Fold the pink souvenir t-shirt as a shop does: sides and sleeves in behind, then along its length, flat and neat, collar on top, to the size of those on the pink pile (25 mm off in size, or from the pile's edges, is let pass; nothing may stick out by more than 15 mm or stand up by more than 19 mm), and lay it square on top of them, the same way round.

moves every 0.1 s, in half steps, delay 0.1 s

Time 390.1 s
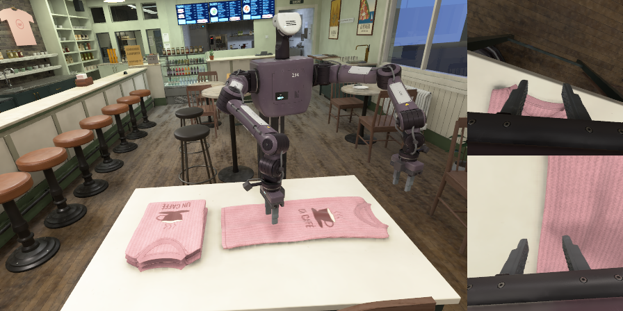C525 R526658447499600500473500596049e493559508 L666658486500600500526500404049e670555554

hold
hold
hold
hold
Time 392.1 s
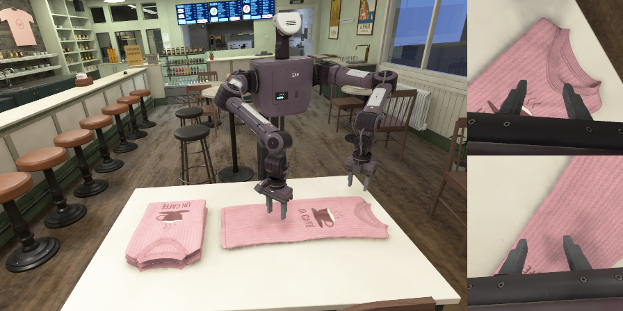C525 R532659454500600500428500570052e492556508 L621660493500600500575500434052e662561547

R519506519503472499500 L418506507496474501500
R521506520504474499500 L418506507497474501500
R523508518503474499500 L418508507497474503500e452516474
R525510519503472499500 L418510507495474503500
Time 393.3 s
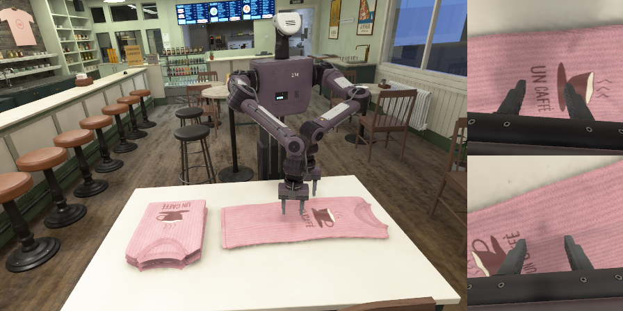C525 R549667464500600507401499514055e505558507 L568667495500600493599499486055e629575534

R523508514503484499500 L458506501497486501500
R515506511500488500500 L467506504497490501500
R513504511500492500500 L476504503498492499500
R510500508500496500500 L485502501
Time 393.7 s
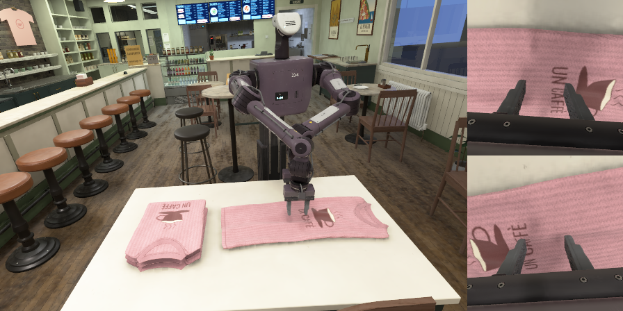C525 R555669467500600508400500502055e510559507 L558669495500600492600500498055e619577534

R505500504500498500500 L493500502500498500500
hold
hold
hold
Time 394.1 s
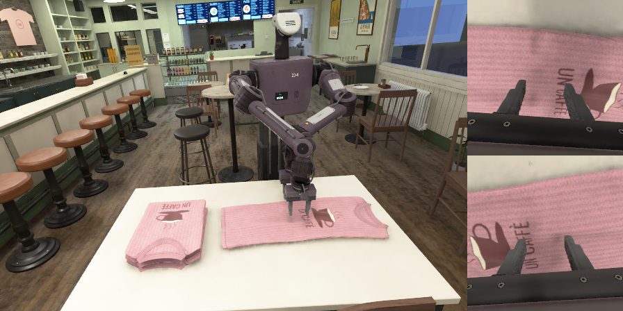C525 R556670467500600509400500500055e511560508 L555670495501600492600499500055e616577534

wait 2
R501496503 L503498503
hold
L503498503
R501498504
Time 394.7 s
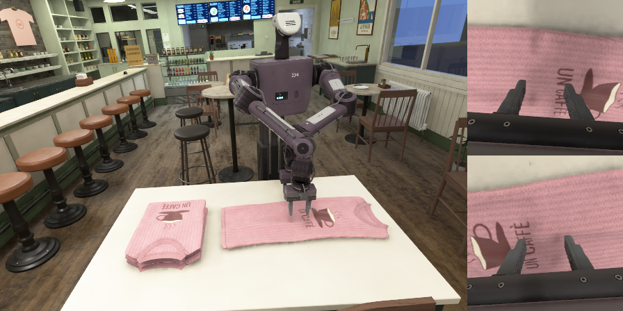C525 R556670467500600509400500500055e511560508 L556670495500600491600500500055e617577534

hold
L501500503
R501506503 L501506503
R501516503 L501516503
R501528504 L503526503499500502500
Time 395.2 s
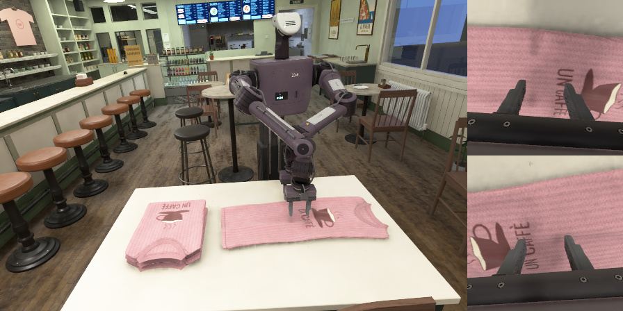C525 R556671467500600509400500500055e511560508 L556671495501600491600499500055e617578534

R499534502 L501534503
R499536502 L501536504
R501534503e520544509 L501534504
R499528502e516540509 L501528504
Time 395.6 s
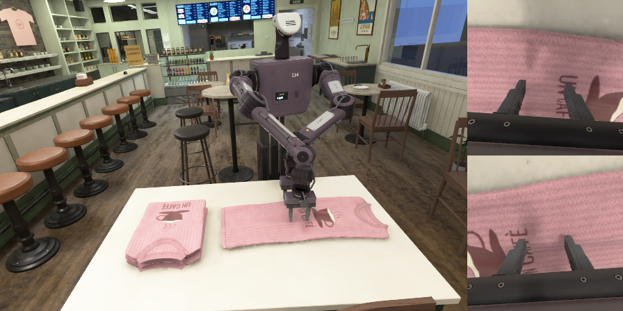C525 R556679467500600509400500500055e514566508 L556679495500600491600500500055e616581535

R499520504e514530509 L501520503
R501510503 L501510503
R501502504
hold
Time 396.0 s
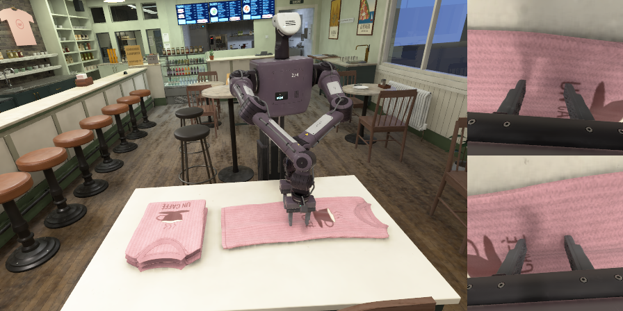C525 R556683467500600509400500500055e516571510 L556683495500600491600500500055e614584536

hold
R501498504
R501508504 L502508501
R500520506 L502520501
R500526506 L501524503
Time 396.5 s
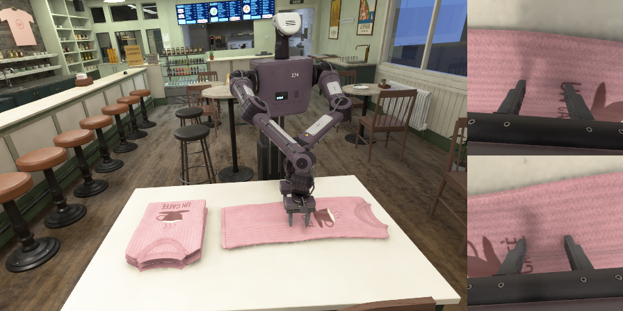C525 R556684467500600509400500500055e516572510 L556684495500600491600500500055e614584536

R499522504 L502522501
R500514506 L500514500500500500497
R500512506 L501508503500500500509
R499508504
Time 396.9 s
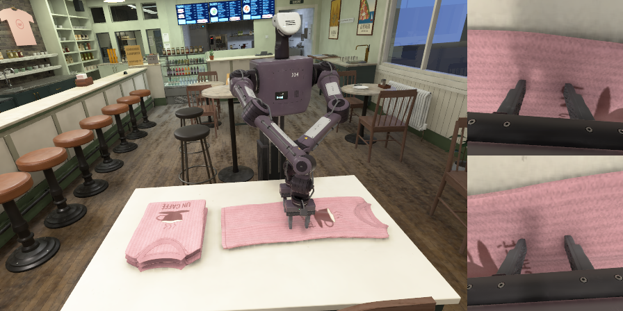C525 R556687467500600508400500500055e518575511 L556687495500600491600500500055e612586537

R499506504 L502506501499500502490
L502504501
R499504504 L501504503500500500500
hold
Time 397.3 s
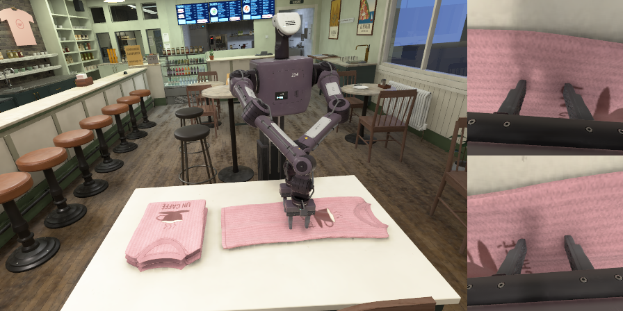C525 R556687467500600508400500500055e518575511 L556687495499600491600501500054e612586537

R499502504500500500491 L502504501500500500492
hold
hold
hold
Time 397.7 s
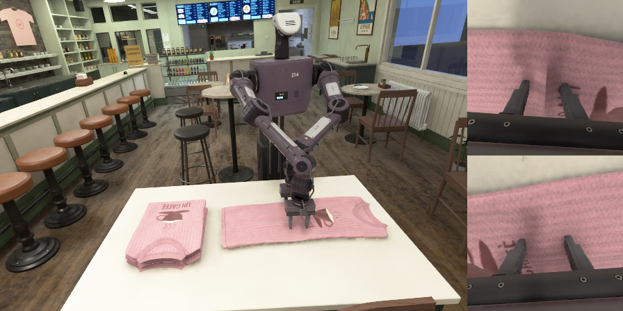C525 R556687467500600508400500500055e518575511 L556687494500600491600500500045e612586537

hold
hold
R498504506500500500492 L503506503500500500493
hold
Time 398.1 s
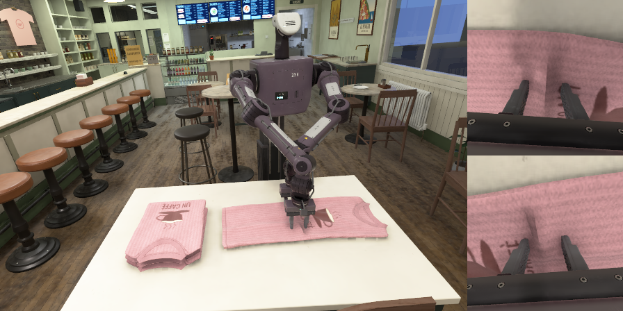C525 R556687467500600508400500500041e518575511 L556687494500600491600500500046e612586537

R499502504
L504504501500500500504
hold
R500504506 L501506503
R500504506500500500492 L501506503500498500490
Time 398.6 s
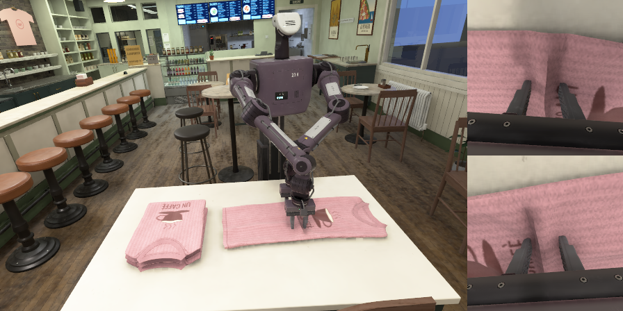C525 R556687467500600508400500500039e518575511 L556687494500600491600500499040e612586537

L503506503500500500490
L503506503500500500490
hold
L501504503
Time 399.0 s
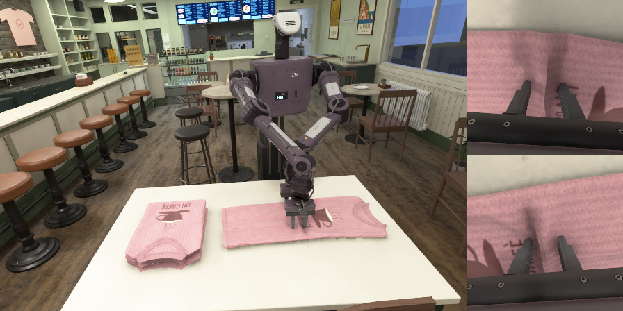C525 R556687467500600508400500500032e518575511 L556687494500600491600500500040e612586537

hold
R499506504502500501492 L504506501500500500493
hold
R500504506500500500490 L503506503500500500490
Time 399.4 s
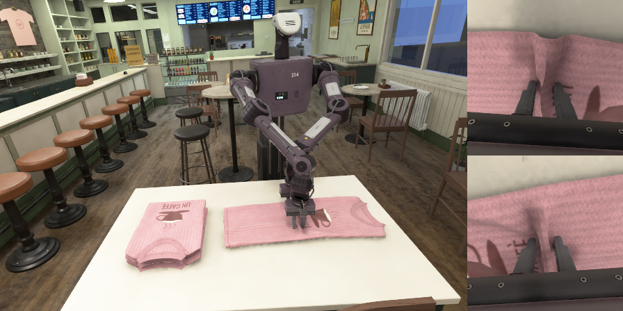C525 R556687467500600508400500500025e518575511 L556687494500600491600500500025e612586537

R500504506500500500490 L503506503500500500490
R499504504500500500492 L501506503500500500492
R498504506502500501492 L501506503500500500492
L501506503500500500495
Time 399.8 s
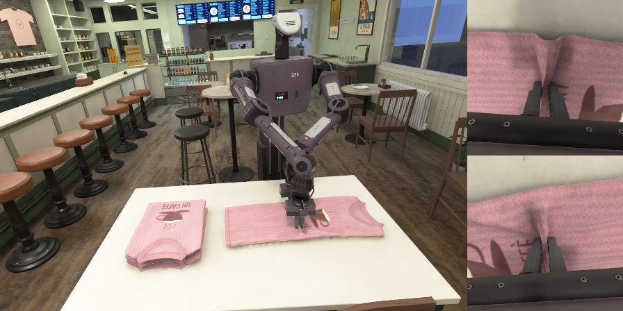C525 R556687467500600508400500500007e518575511 L556687494500600491600500500010e612586537

R498504506500500500500 L503504503500500500495
L501506503
L501506503
hold
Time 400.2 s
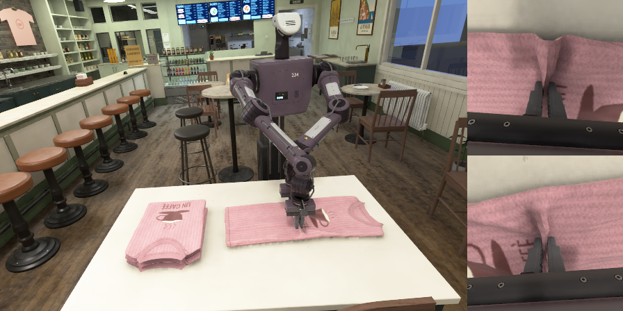C525 R556687467500600508400500500007e518575511 L556687494500600491600500500007e612586537

hold
hold
hold
hold
hold
L501504503
hold
hold
L501506503
hold
hold
L501504503
hold
L501506503
hold
hold
hold
hold
hold
L501504503
hold
hold
L501506503
hold
hold
hold
hold
hold
L501504503
hold
L501506503
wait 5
L501504503
hold
L501506503
hold
hold
hold
hold
L501504503
hold
L501506503
hold
hold
R498500506502500501500 L501502503499498502500
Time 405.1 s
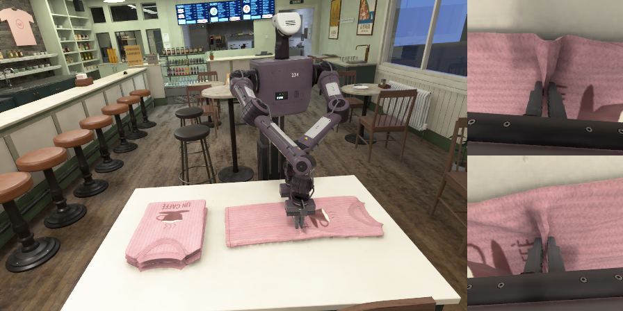C525 R556687467500600508400500500007e518575511 L556687494500600491600500500007e612586537

R496496505502498501500 L501496503499496502500
R499488504 L503490503
R499480504 L503480503
R499472504500500500495 L501472504
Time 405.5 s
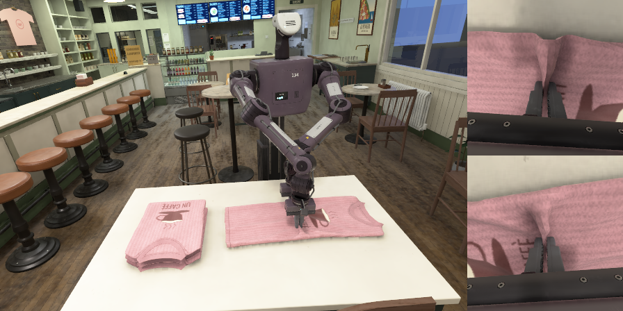C525 R556686467500600509400500499006e517574511 L556686494499600491600501501007e613586537

R499464504 L501466504
R499458504 L501460503
R501454504 L501454503
R501450504 L501448504
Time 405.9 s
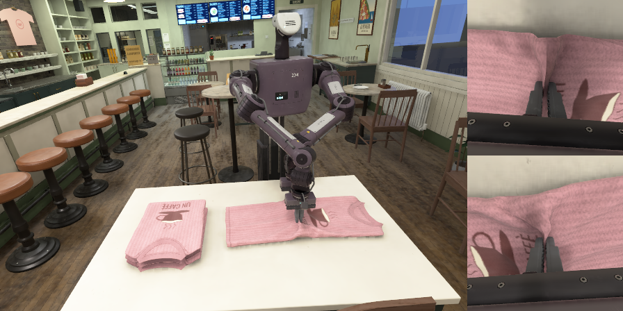C525 R556678467500600509400500499004e514569509 L556678494499600491600501501007e616583536

R501444503 L503444503
R499440502 L503442503
R501438504 L501440504e504466489
R499440504 L501440504e502460488
